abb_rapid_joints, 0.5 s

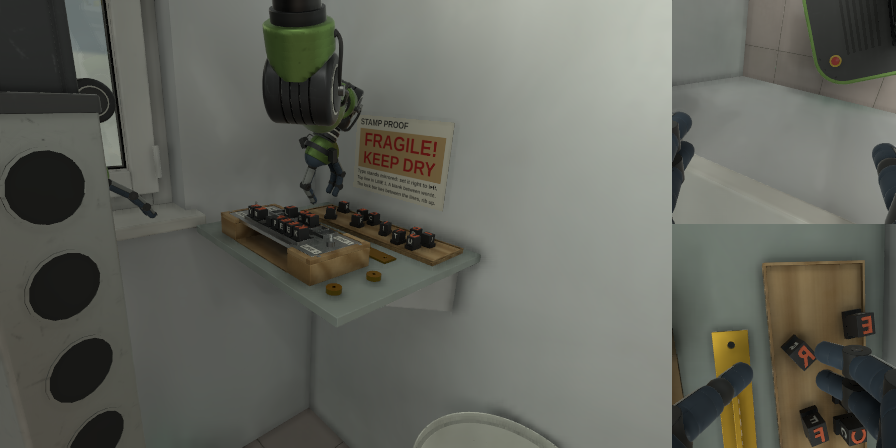R joints -13 14 80 24 -110 37, 541 -68 79, 28 7 -96, 89 -38 23, 45, tips 0 -32 145, 12 31 147, -12 31 147. L joints -22 -49 126 0 -97 2, 154 193 52, 32 -11 -94, -88 32 -34, 126, tips 0 75 145, 12 -74 147, -12 -74 147. Torso joints 791. Base. Camera -312 -472 309, 87 37 -31, 41 -91 4
T_ROB_R: MoveAbsJ [-13.3,14.4,80.2,23.7,-110.4,37.0], vmax, fine, tool0;
T_ROB_R: g_MoveTo 45.1;
T_ROB_R: Set_thumb [0.0,-31.5,145.1];
T_ROB_R: Set_index [11.5,30.6,146.7];
T_ROB_R: Set_middle [-11.5,30.7,146.6];
T_ROB_L: MoveAbsJ [-22.2,-48.8,126.1,0.4,-97.2,2.1], vmax, fine, tool0;
T_ROB_L: g_MoveTo 126.1;
T_ROB_L: Set_thumb [0.0,75.2,145.4];
T_ROB_L: Set_index [11.5,-74.1,146.5];
T_ROB_L: Set_middle [-11.5,-74.1,146.5];
Set_torso [791.4];
Set_base [0.0,0.0,0.0];

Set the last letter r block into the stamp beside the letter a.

T_ROB_R: MoveAbsJ [-9.7,17.9,74.0,37.4,-96.9,77.9], vmax, fine, tool0;
T_ROB_R: g_MoveTo 44.8;
T_ROB_R: Set_thumb [0.0,-31.6,145.1];
T_ROB_R: Set_index [11.5,30.7,146.6];
T_ROB_R: Set_middle [-11.5,30.2,146.5];
Set_base [0.0,0.1,0.0];
